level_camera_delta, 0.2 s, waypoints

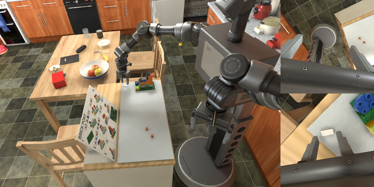R -210 1026 1205, -1 100 0, 89 0 -45, 42. L 204 616 410, 0 100 0, -82 0 57, 110. Base. Camera 1078, -6 69 72, 100 8 0

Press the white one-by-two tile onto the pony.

R500500500500500500500 L500500500 B500500500
